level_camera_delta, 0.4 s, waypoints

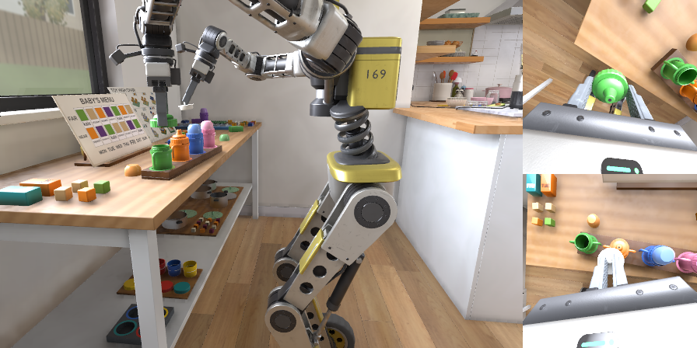R -239 34 1055, -46 88 -9, -17 1 99, 10. L -227 70 751, 0 100 0, -23 0 97, 59. Base. Camera 1061, 0 26 97, 100 0 0

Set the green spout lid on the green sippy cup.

R447559406497485513490 L500500500500500500493
